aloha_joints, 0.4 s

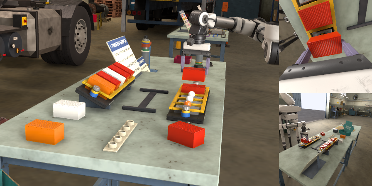R joints 87 96 -75 132 -76 96 -40, 564 -115 114, 1 0 -100, 100 -4 1, 93. Torso joints 618. Base. Camera 473 1526 427, 19 -95 -25, -98 -21 4
[1.512, 1.672, -1.309, 2.311, -1.326, 1.684, -0.701, 0.85, 0.618, 0.000, 0.000, 0.000]

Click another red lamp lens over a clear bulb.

[1.513, 1.669, -1.300, 2.336, -1.313, 1.682, -0.698, 0.76, 0.618, 0.000, 0.000, 0.000]
